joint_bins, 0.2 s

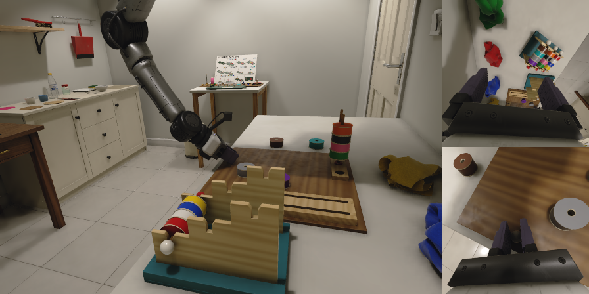R joints -27 53 -64 95 90 -29 53, -99 -229 30, -38 66 -64, 87 50 0, 20. L joints 56 15 -41 79 45 -115 39, 606 135 401, 0 0 -100, 0 -100 0, 94. Torso joints 586. Base. Camera 654 6 356, -88 -31 -35, -32 95 -6

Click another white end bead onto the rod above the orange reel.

127 131 127 134 124 129 133 1 128 128 128 128 128 128 128 255 128 128 128 128
